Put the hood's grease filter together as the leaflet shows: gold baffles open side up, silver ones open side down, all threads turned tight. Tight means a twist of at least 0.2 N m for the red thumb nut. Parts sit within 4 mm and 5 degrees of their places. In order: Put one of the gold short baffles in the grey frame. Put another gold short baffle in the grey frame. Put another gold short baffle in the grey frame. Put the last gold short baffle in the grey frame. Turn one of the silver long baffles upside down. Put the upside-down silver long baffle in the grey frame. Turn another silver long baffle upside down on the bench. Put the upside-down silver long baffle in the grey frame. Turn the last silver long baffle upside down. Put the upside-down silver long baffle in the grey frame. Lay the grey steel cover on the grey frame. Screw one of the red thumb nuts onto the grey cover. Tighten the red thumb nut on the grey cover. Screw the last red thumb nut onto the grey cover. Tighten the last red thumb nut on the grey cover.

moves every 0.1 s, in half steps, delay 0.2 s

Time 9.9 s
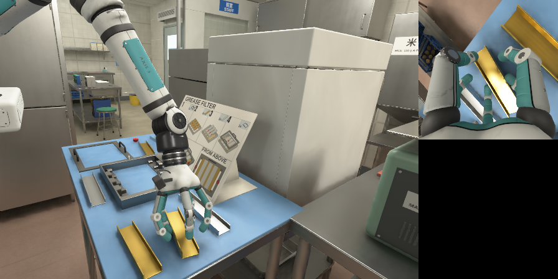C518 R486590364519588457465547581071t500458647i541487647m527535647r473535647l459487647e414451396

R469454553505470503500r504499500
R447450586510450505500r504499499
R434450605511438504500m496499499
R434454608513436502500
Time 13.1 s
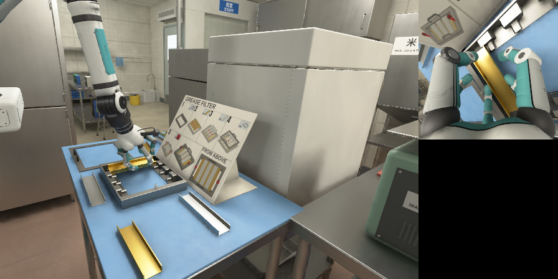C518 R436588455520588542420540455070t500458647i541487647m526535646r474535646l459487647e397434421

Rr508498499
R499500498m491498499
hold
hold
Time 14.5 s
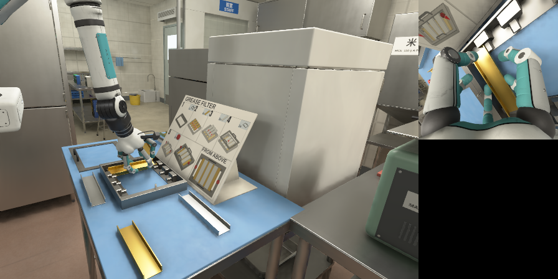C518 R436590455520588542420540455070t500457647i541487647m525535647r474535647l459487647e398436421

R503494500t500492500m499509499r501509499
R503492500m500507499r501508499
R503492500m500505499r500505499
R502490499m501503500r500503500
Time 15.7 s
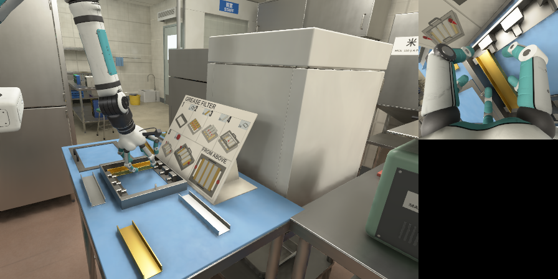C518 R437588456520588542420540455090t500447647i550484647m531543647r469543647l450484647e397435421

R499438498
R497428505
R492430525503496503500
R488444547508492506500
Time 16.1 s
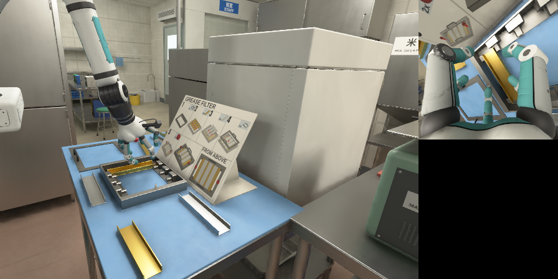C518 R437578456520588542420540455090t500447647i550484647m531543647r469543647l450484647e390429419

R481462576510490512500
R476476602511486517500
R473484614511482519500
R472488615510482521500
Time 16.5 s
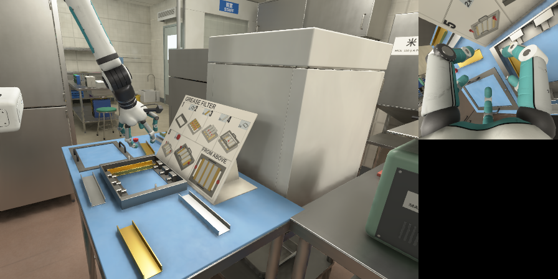C518 R434567469512587548420537452090t500447647i550484647m531543647r469543647l450484647e381423419

R472490618505482522500
R472494618502482521500
R470498617500482521500
R472504610497482518500
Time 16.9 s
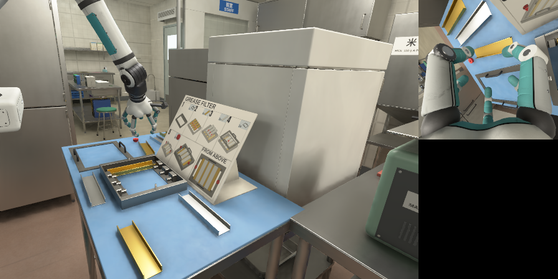C518 R427565498490585551423526442090t500447647i550484647m531543647r469543647l450484647e384429432

R480518582498486513500
R487536550498492507500
R494552521
R498560504
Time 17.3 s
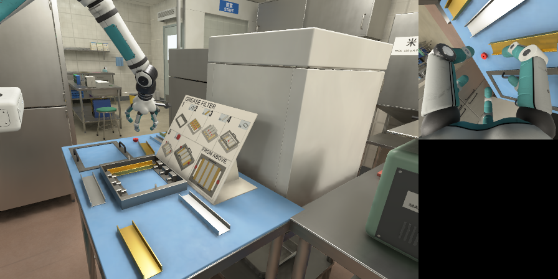C518 R422568516477585547427517434090t500447647i550484647m531543647r469543647l450484647e386436442

R500558497
R500546497
R500524497
R499506496
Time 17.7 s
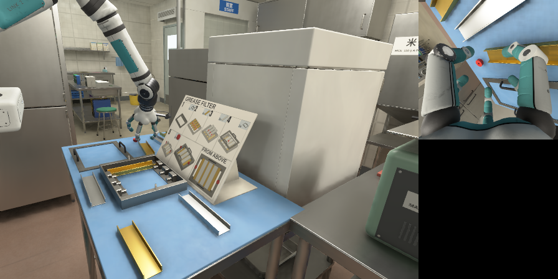C518 R422581517476585547427516433090t500447647i550484647m531543647r469543647l450484647e391444448

hold
hold
hold
hold
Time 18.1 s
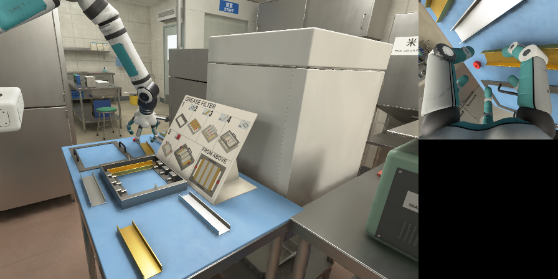C518 R421583517476585547427517433090t500447647i550484647m531543647r469543647l450484647e393446449

R502516499
R504532499
R503536497
R500530497
R497516497
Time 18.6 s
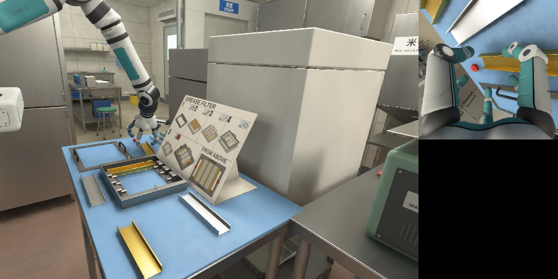C518 R422588517476585547427516433090t500447647i550484647m531543647r469543647l450484647e395450451

R499504498
R500498497500500500500
hold
Ri501500500
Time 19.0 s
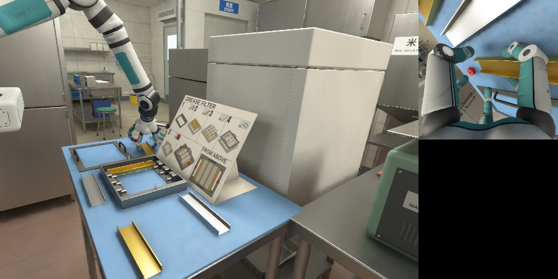C518 R422591517476585547427516433090t500447647i550484647m531543646r469543647l450484647e396451451

Rt500502500i499501500m499499500r501498500l502501500
Rt500505500i495502500m497496500r503496500l505502500
R500498494t500505500
R502500493t500505500i495502500m497496500r503496500l505502500
R502500493t500505500i495502500m497496500r503496500l505501500
R500500494t500505500i496501500m497496500r503496500l505501500
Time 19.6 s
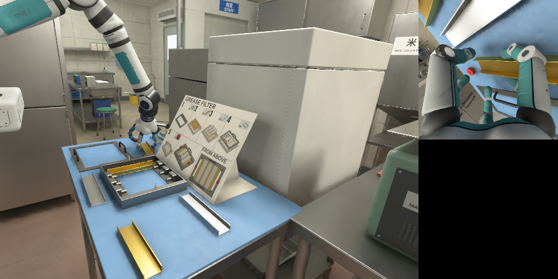C518 R422591517476585547427516433083t500451647i546485647m529540646r471540647l453485647e396451451

R500500494t500501500i498500500m500498500r501498500l502500500
Rt500503499i495502499m498496499r503496499l504502499
Rt500502499
Rt500505499i494503499m497494499r504495499l506502499
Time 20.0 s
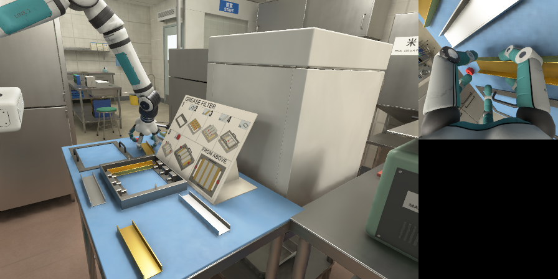C518 R423591516476585547427516433074t500456647i542485647m526537647r474536647l458486647e396452451

Rt500500501i500501500m500498500r500501500l499499500
Rt500499501
Rm501498501
Rt500499500i501502500
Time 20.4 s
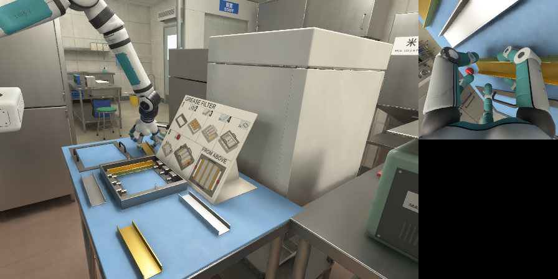C518 R423591516476585547427516433067t500459646i540485646m524536646r476532646l462488646e396452451

R500496494i500503500m501497501
Rm501496500
R500498497
Rm500496499
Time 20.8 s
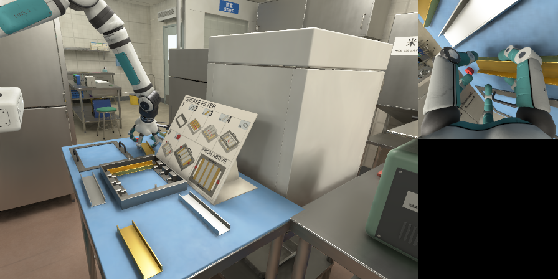C518 R423591516476585547427516433071t500457647i542486647m525536648r475535646l459487646e396452451

Ri499503500
hold
R499488498i498504500m500496499
R499470498i498504499
R499450496
R499438496i497504499m500496499
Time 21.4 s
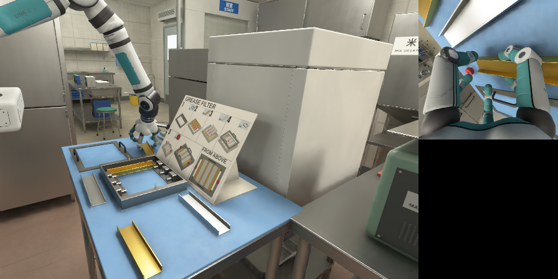C518 R423590516476585547427516433070t500457647i542486647m525536647r475535646l459487646e396451451

R494430490503504500500i497504499
R485422479507512499500
R478418461512522498500m501495499
R478422443516530497500i496505499
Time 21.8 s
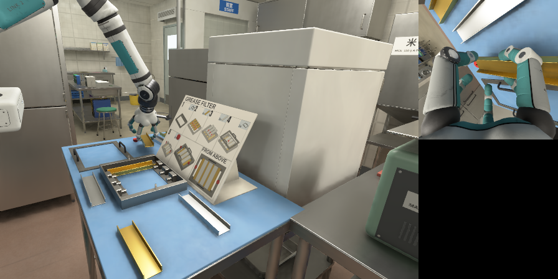C518 R422578515477584548426517434070t500457647i542486647m525536647r475535646l459486646e391443446

R491438427515538496500m501495499
R507458418510542494500m501495498
R526482413506544495500
R546502406502544496500i496505498m500494498
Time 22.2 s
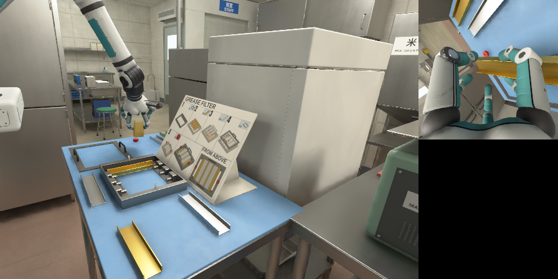C518 R419563505491580560415525454070t500457647i542486647m525536647r475535646l459486646e380427433

R561514399499546496500
R566522395496546495500
R567524394495546497500
R564522393492546496500m501493499
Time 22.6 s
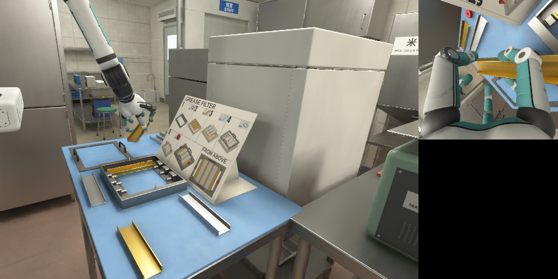C518 R431562482517578560405529489070t500457647i541486646m525536646r475535646l459486646e379423422

R560516392490546495500m501493500
R555510388490546495500
R549506385489548496500i497506500
R545500383487548498500
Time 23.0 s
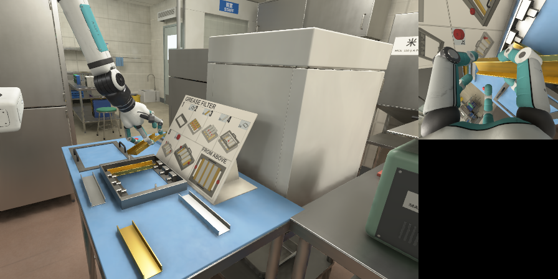C518 R443567462535580549406531516070t500457647i541486646m525536646r475535646l459486646e382424418

R538498384487546498500m500492499
R532496386489544499500
R525508408492536499500
R516532445494522500500
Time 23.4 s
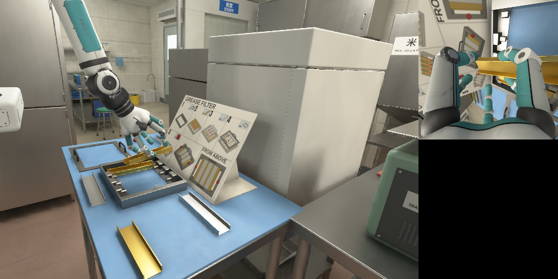C518 R454568434551582525419536547070t500457647i541486647m525535647r475535646l459486646e382423410

R508550475497510500500
R504552492i496507498
R502536499
Rm501492498
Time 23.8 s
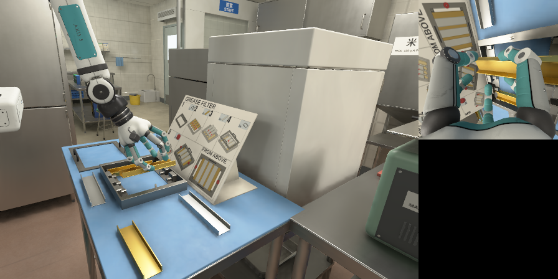C518 R457574423553583516426537557070t500457647i541486647m525535647r475535646l459486646e389426409

R499500498
R499498498
hold
hold
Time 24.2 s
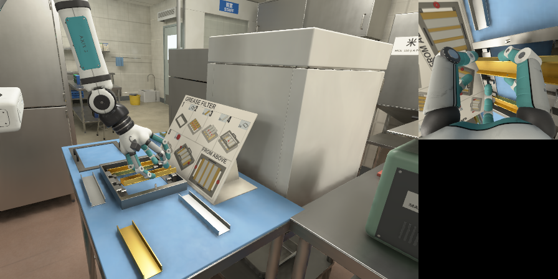C518 R457579423554583515427537557070t500457647i541486647m525535647r475535646l459486646e393430409

hold
R498498501m501491498
Ri496508498
hold
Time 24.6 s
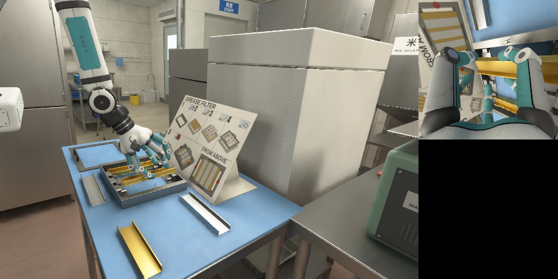C518 R458579423554583515427537557070t500457647i541486647m525535647r475535646l459486646e394430409

hold
R499504498498500501500
R500512500497500503500
R500520500m501491499
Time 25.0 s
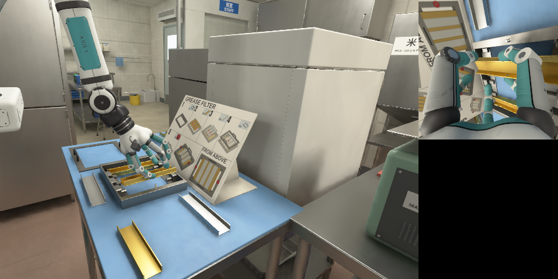C518 R458579423554583515426537557070t500457647i541486646m525535646r475535646l459486646e394430410

R499524498498500501500
R496526498
R497522500
R497518500m501491498
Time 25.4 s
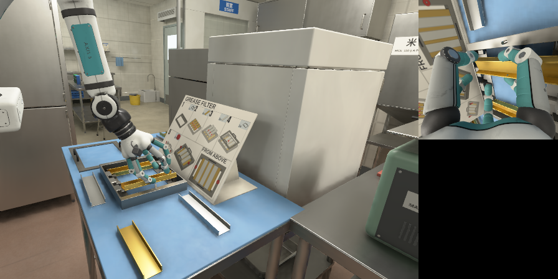C518 R458584423552584514426537556070t500457647i541486646m525535647r475535646l459486646e397433411

R499514498
R499510498i496509498
R499506498
R499504498
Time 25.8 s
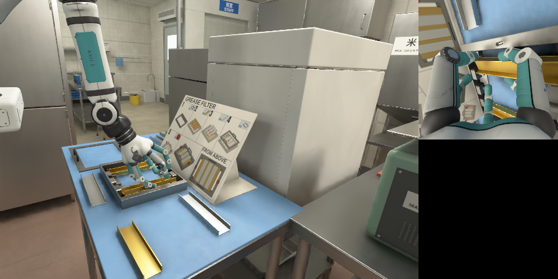C518 R458589424552584514426537556070t500457647i541486646m525535647r475535646l459486646e401437411

hold
Rm501490498
Ri496508499
hold
hold
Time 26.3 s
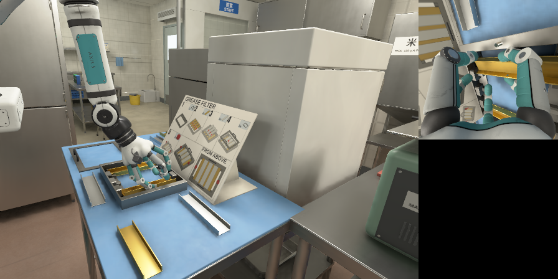C518 R458589424553584514426537556070t500457647i541487646m525535647r475535646l459486646e402437411

R500498500t500496500i500507499m504493498r497503500l496499500
R500496500t500493500i504506499m506496498r495506500l493498500
R501496502t500491499i508504499m509500498r494508500l491497500
R501494502t500494500i508503499m508500499
